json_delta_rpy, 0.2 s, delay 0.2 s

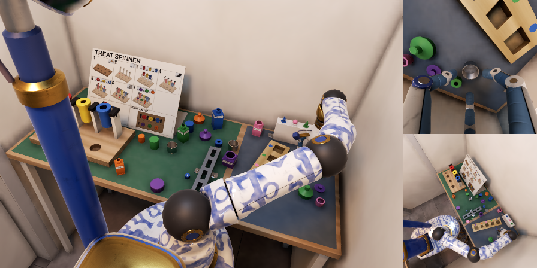R 579 -296 72, 1 0 -100, 100 0 1, 54, tips 0 -35 147, 30 17 147, -31 18 147. Base. Camera -295 -122 838, 72 21 -66, 32 -95 5

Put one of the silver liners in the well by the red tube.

{"arm": {"position": {"x": 0.8, "y": 0.4, "z": -11.3}}}
